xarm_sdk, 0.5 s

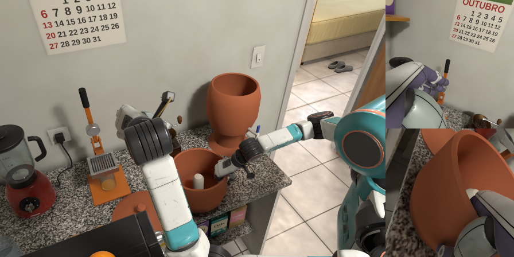R 441 -259 882, -7 -17 -98, 94 30 -12, 10, tips 15 32 122, 21 58 122, 4 55 123, -13 55 120, -28 58 108. L 602 26 1381, -2 -79 -61, -99 10 -9, 93, tips 15 10 122, 21 -103 119, 4 -105 123, -13 -106 119, -28 -101 98. Camera 300 534 1820, 26 -73 -63, -94 -34 0
right.set_servo_cartesian([440.5, -258.5, 881.9, -172.9, 7.8, 108.8])
right.set_gripper_position(90)
right.move_thumb(15.2, 31.8, 121.9)
right.move_index(21.2, 58.3, 121.9)
right.move_middle(4.1, 55.0, 123.4)
right.move_ring(-12.7, 55.1, 119.9)
right.move_little(-27.8, 58.0, 107.7)
left.set_servo_cartesian([602.0, 26.1, 1381.1, -171.7, -52.0, -102.3])
left.set_gripper_position(850)
left.move_thumb(15.0, 9.7, 122.0)
left.move_index(21.3, -103.4, 119.1)
left.move_middle(4.0, -104.9, 122.9)
left.move_ring(-12.6, -105.6, 119.4)
left.move_little(-28.4, -101.5, 98.4)

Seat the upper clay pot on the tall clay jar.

right.set_servo_cartesian([439.8, -258.7, 881.7, -172.9, 7.8, 108.7])
right.set_gripper_position(0)
right.move_thumb(18.2, 58.6, 110.9)
right.move_index(20.3, 42.9, 117.1)
right.move_middle(4.1, 46.6, 119.6)
right.move_ring(-11.6, 52.3, 118.5)
right.move_little(-27.9, 52.0, 106.9)
left.set_servo_cartesian([601.6, 26.0, 1381.4, -171.6, -52.0, -102.3])
